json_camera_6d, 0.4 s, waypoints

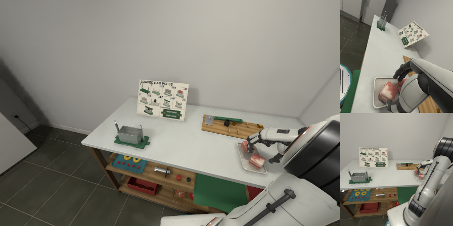R 475 215 614, 0 81 58, -69 -43 59, 72, tips 21 20 177, 33 113 178, 9 113 178, -14 57 94, -30 56 85. Base. Camera 625, 0 -81 -59
{"arm": {"position": [0.475, 0.215, 0.614], "rotation": [-0.725, 0.400, -0.561, -0.689, -0.426, 0.586], "gripper": 0.072, "thumb": [0.021, 0.020, 0.177], "index": [0.033, 0.113, 0.178], "middle": [0.009, 0.113, 0.178], "ring": [-0.014, 0.057, 0.094], "little": [-0.030, 0.056, 0.085]}, "base": [0.000, 0.000, 0.000]}

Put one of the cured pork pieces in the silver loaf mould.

{"arm": {"position": [0.473, 0.237, 0.626], "rotation": [-0.726, 0.402, -0.558, -0.688, -0.425, 0.588], "gripper": 0.068, "thumb": [0.021, 0.023, 0.177], "index": [0.033, 0.110, 0.178], "middle": [0.009, 0.111, 0.178], "ring": [-0.014, 0.057, 0.094], "little": [-0.030, 0.056, 0.084]}, "base": [0.000, 0.000, 0.000]}
